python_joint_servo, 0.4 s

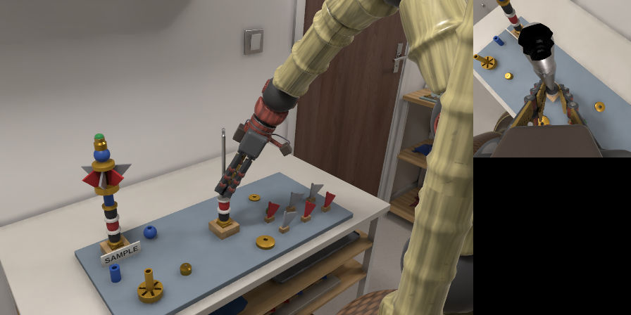R joints 8 3 27 106 40 35 -88, 590 27 943, 30 33 -89, 75 -67 0, 28. Torso joints 135. Base. Camera -172 520 1471, 74 -51 -44, -56 -83 1
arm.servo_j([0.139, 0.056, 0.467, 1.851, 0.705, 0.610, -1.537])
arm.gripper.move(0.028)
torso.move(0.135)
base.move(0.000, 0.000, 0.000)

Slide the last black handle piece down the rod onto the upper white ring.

arm.servo_j([0.138, 0.062, 0.487, 1.851, 0.731, 0.588, -1.568])
arm.gripper.move(0.025)
